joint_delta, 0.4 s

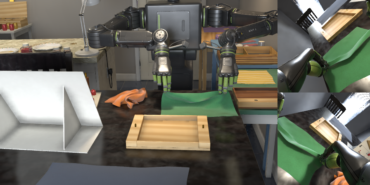R joints 83 24 -89 108 -133 83 -99, 493 -12 984, 0 1 -100, 100 9 0, 0, tips 15 42 124, 23 45 124, 7 51 125, -10 43 56, -22 42 51. L joints 90 58 -97 117 53 -64 64, 496 216 979, 1 0 -100, -100 9 -1, 0, tips 16 -37 125, 25 -47 125, 6 -47 124, -10 -43 56, -22 -42 51. Torso joints 457. Base. Camera 1840 70 1482, -93 -14 -35, -13 99 -4

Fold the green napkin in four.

R518494512463525490468501t504534482i496487494m497485491r500500500l500500500 L516484512463535497468500t503463481i493516492m498515491r500500500l500500500 B500500500
